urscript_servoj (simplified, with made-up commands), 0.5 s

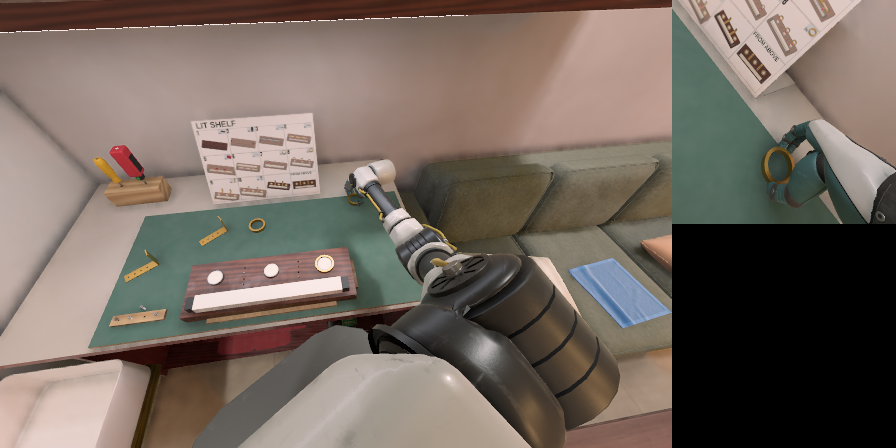R joints 22 33 64 33 -52 -5, 525 -513 29, 0 0 -100, 99 -17 0, 51, tips 15 14 124, 23 79 125, 6 80 125, -10 40 60, -21 39 54. Torso joints 416. Base. Head -38 52. Camera 54 -52 711, 48 -38 -79, -61 -79 0
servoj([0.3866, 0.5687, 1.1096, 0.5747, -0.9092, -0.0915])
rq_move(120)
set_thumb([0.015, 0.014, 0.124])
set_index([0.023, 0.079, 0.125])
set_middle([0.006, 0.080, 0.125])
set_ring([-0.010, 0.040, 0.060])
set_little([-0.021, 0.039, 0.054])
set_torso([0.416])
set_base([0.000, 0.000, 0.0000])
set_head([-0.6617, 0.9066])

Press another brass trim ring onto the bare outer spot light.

servoj([0.3564, 0.6514, 1.3206, 0.5974, -1.0709, 0.0190])
rq_move(160)
set_thumb([0.016, 0.026, 0.123])
set_index([0.023, 0.074, 0.125])
set_middle([0.006, 0.073, 0.124])
set_ring([-0.010, 0.042, 0.056])
set_little([-0.021, 0.040, 0.052])
set_base([0.000, 0.000, 0.0001])
set_head([-0.6601, 0.9069])
